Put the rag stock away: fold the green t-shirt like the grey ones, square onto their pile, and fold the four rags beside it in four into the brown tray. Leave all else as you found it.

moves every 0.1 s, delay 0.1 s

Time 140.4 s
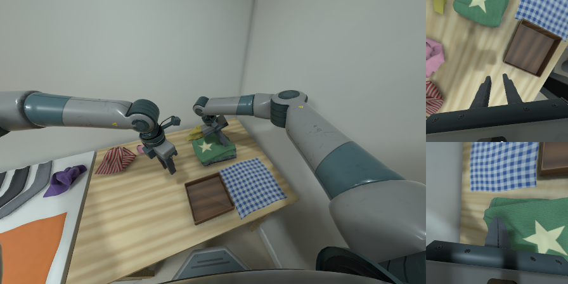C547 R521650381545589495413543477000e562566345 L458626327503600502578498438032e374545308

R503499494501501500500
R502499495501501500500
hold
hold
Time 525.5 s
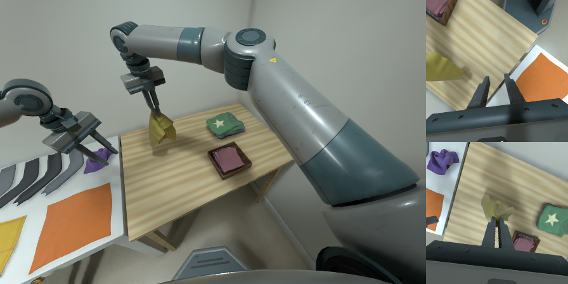C547 R441593376497600509578496562008e522528335 L405611330516598508467513407040e340549259

R502524499498501499500 L494499508502507501500
R504525497498501499500e496514501 L495499511502509501500
R506526494497500499500 L495500513502510501500
R510525488496500499500 L496502515501510502500e504498512
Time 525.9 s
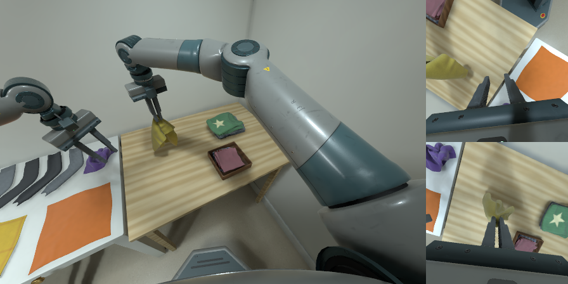C547 R442601375499600507579497562008e521532335 L403611333516598508458514410040e341549260

R515524482495500499500 L497504517501509502500
R518522478495500499500 L499505518501509502500
R519522476496500499500 L501506518501509502500
R519520477 L502506517501508502500
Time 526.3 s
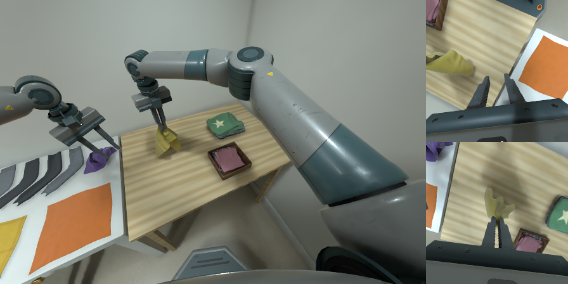C547 R446610370500600502579499562008e525536338 L402613339515599507448514416040e342549264

R518519477 L503506516501507502500
R518518477499500500500 L504506515501506502500
R518518477 L506506514501506502500
R518517477 L506506514501506502500
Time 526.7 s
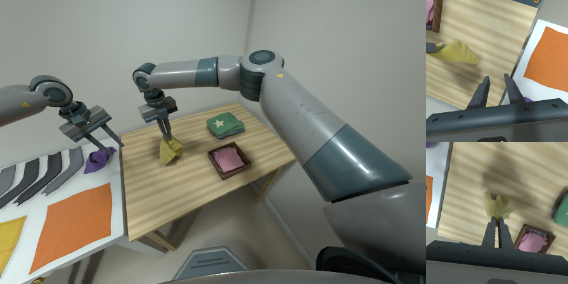C547 R452617362500600500579499562008e533539341 L402615344513599506441513420040e345550269

R519517477e517506505 L507506514500506502500
R519517477e517504504 L508506514500506502500
R519517478 L509507514500505502500
R518517478 L509507513500505502500
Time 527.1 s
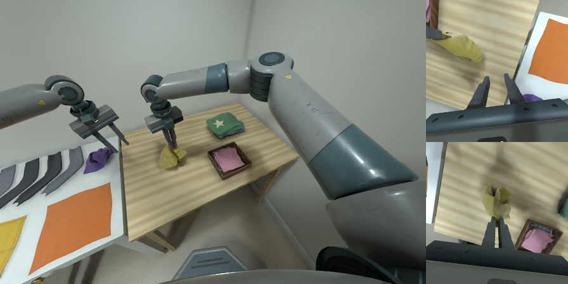C547 R458623355500600500579499562008e540540343 L404618349512599505435512425040e347551275

R518518478 L510507513500505503500
R518519477 L511508513500506503500
R518519478 L512508514500506503500
R518518477 L513509514500505502500e513500520
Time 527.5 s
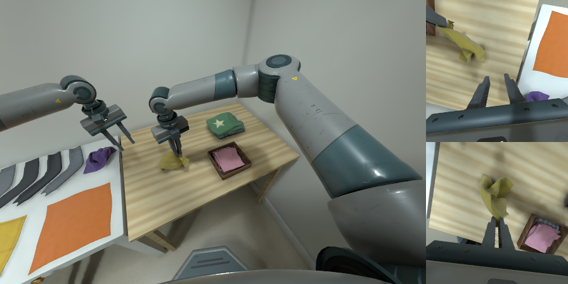C547 R463629348500600500579500562008e545542344 L407620354509599504430510429040e351551281

R518517478 L514508514500505502500
R518517477 L516509513500505502500
R518517477 L518510513500505503500
R518516478 L520511512500504503500
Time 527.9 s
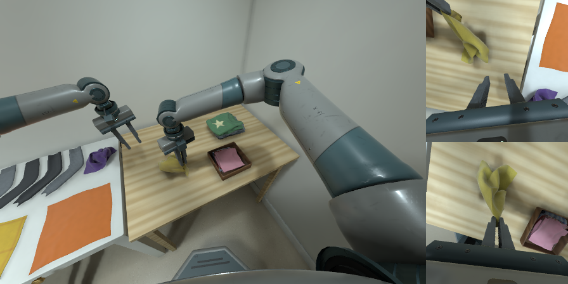C547 R469636340500600500579500562008e550545345 L412624359507600503426508433040e355552288

R517514479 L520510513500504503500
R515511481 L519509511500503502500
R512509484e507503501 L517508509499503502500
R509506488 L513506506
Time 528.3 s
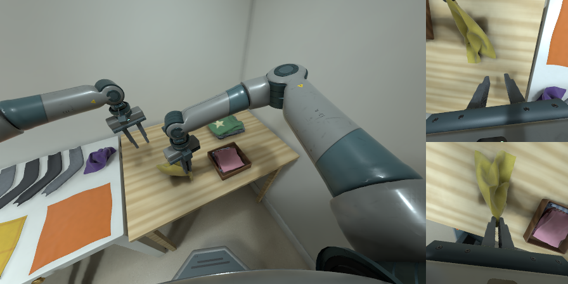C547 R474641333500600500579500562008e554548345 L418628364504600502423505437040e361553295

R506504492 L509503504
R504502495 L506501502
hold
hold
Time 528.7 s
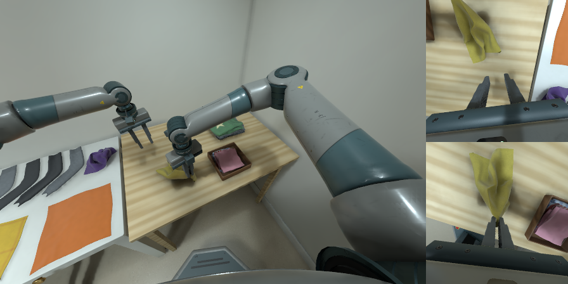C547 R476644331500600500579500562008e555549345 L421631365503600502422504438040e364555299

L501499499
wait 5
R502500499
hold
hold
R501499499
hold
L501499499500500500494
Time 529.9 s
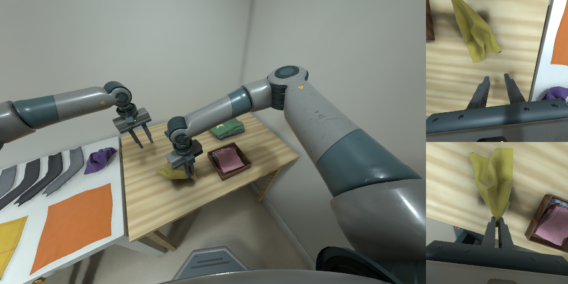C547 R476644331501600500579500562008e555549345 L421631365503600502422504438040e364555299

L503500500
L505501500500501500494
L509503501
L513505502499500501494
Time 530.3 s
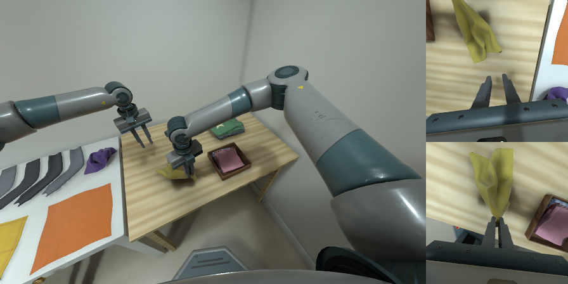C547 R476644331501600500579500562008e555549345 L422631366504600502422504438029e365555299

L518508503498500501500
L522511504498500501494
L525515504498501501500
L527518505498501501494
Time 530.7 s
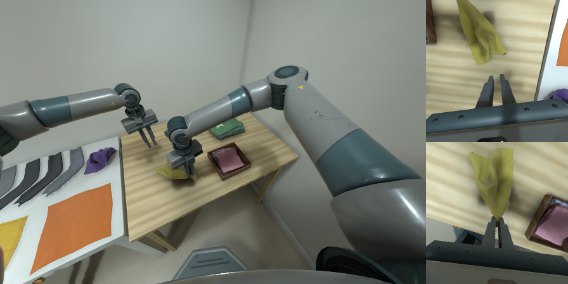C547 R476644331501600500579500562008e555549345 L427634367503600500421502438017e369556303

L527519504497501500500
L526520504497501500497
L525521503
L524522503498501500500
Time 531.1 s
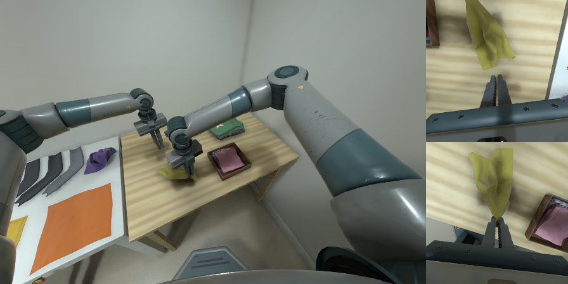C547 R476644331501600500579500562008e555549345 L436641369502600496421499439006e376560309

L524523502498501499500
L524524501498501499500
L524525500498501499500
L522526500498501499504
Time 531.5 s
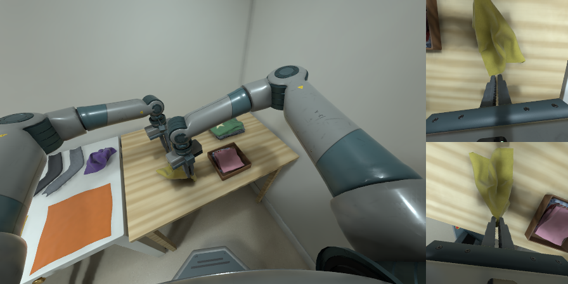C547 R476644331501600500579500562008e555549345 L444650370503600493420498440006e383565314

L518526499498502499504
L512525499499501499497
L507522499
L503518499
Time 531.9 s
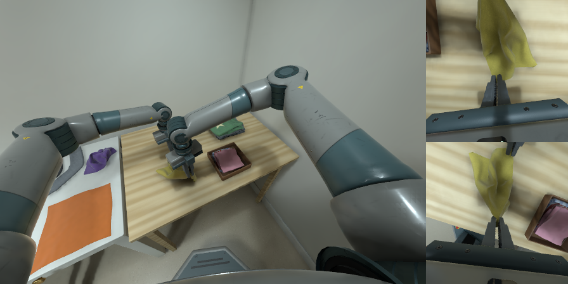C547 R476644331500600500579500562008e554549345 L449659370504599490419498441004e388571316

L501514499
L501510499
hold
hold
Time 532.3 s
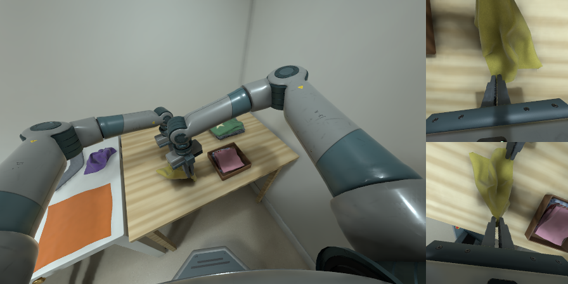C547 R476644331500600500579500562008e555549345 L450664370504599491419498441004e390574316

hold
hold
L500500499
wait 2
L501500499
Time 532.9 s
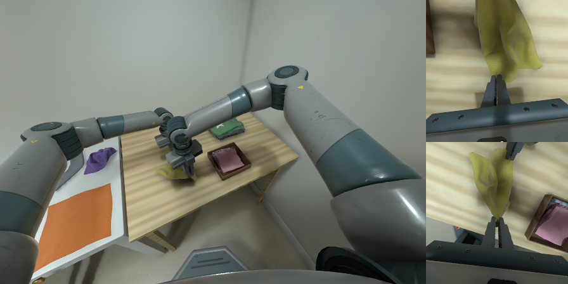C547 R476644331500600500579500562008e555549345 L450664370504599491419498441004e390575316

hold
L501501499
hold
hold
hold
